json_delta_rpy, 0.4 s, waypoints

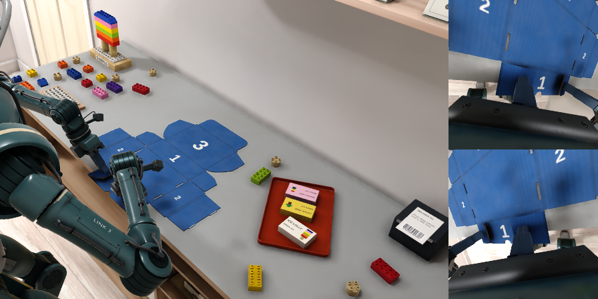R 369 -85 33, 25 39 -89, 0 -91 -40, 0. L 371 62 31, 25 -38 -89, 1 -92 40, 0. Base. Camera -123 -966 954, 55 57 -61, 73 -68 3

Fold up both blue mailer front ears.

{"right": {"position": {"x": 0.1, "y": 4.4, "z": -8.5}, "rotation": {"roll": 1.2, "pitch": -0.2, "yaw": 0.0}}, "left": {"position": {"x": 0.0, "y": -3.7, "z": -7.8}, "rotation": {"roll": -1.0, "pitch": -0.4, "yaw": 0.0}}, "base": {"forward": 0.1, "left": 0.0, "turn_left": 0.0}}
